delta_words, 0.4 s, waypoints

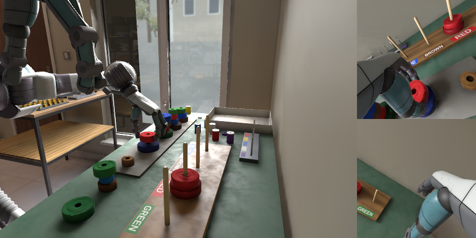R -175 31 316, 0 100 0, 94 0 -33, 119, tips 21 -14 152, 30 130 154, 6 130 155. L -124 322 851, 0 100 0, -97 0 25, 58, tips 21 -17 153, 30 -95 154, 6 -97 154. Base. Camera 1246, 0 29 96, 100 1 0

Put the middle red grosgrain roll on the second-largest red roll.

R right 0t500500500 L right 30 up 50 near 70 tipaway 0 close 15t501482498i499512499m500508499 B500500500
